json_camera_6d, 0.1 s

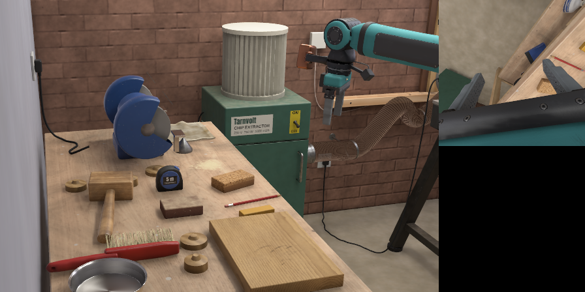R 311 -84 1605, -7 94 34, -44 28 -85, 98. Camera 660, 1 -94 -33
{"arm": {"position": [0.311, -0.084, 1.605], "rotation": [0.894, 0.213, -0.393, -0.442, 0.278, -0.853], "gripper": 0.098}}

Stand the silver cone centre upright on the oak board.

{"arm": {"position": [0.256, -0.080, 1.653], "rotation": [0.908, 0.313, -0.280, -0.365, 0.258, -0.894], "gripper": 0.094}}
